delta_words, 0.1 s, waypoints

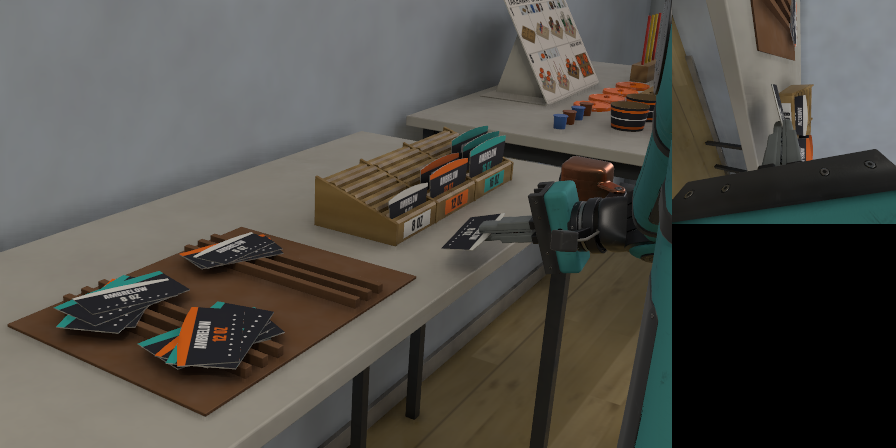R 218 384 1037, -80 27 53, -31 -95 1, 0. Camera 430, 1 34 94, 100 -2 0

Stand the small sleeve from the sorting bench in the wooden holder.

R left 10 up 40 away 20 tipaway 13 ccw 11 tipright 27 open 1
